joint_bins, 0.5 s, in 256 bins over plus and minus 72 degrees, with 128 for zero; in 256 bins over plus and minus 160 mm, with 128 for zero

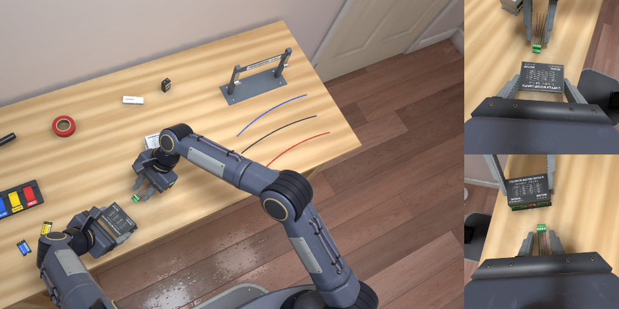R joints -24 67 -6 51 19 67 88, 573 120 807, -15 49 -86, 96 29 0, 31. L joints 3 35 -21 95 44 54 59, 520 221 807, 22 -62 -75, -94 -33 0, 86. Torso joints 391. Camera 227 237 1956, 27 -32 -91, -45 -88 17

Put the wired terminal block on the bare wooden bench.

130 116 127 126 127 142 129 71 118 128 124 119 129 126 149 176 128
